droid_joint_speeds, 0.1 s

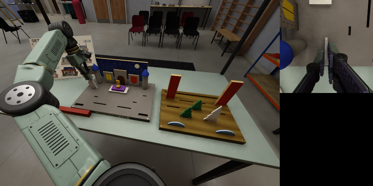R joints -45 104 82 53 71 107 101, 824 151 98, -9 -19 -98, -91 42 0, 5. Torso joints 607. Base. Camera 236 -19 468, 71 -17 -69, -23 -97 0

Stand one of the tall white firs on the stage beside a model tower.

[-0.01, -0.03, 0.01, 0.03, 0.01, -0.03, -0.01, 1.00, -0.001, 0.000, 0.000, 0.00]
